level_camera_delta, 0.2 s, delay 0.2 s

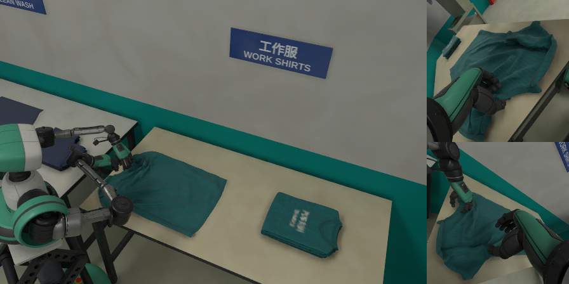R -493 1303 1301, 13 98 12, 75 -17 64, 47, tips 15 16 124, 21 78 125, 4 78 126, -13 78 122, -28 80 109. L -483 1480 1516, 0 100 1, -69 -1 73, 30, tips 15 -24 124, 21 -69 125, 4 -69 125, -13 -70 122, -27 -72 109. Base. Camera 2336, 1 65 76, 100 -2 0

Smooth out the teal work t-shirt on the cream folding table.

R500500500t500500500i500500501m500500499r500499500l500500500 L492510497491502492501t500500500i500500500m500500500r500500500l500500500 B500500500
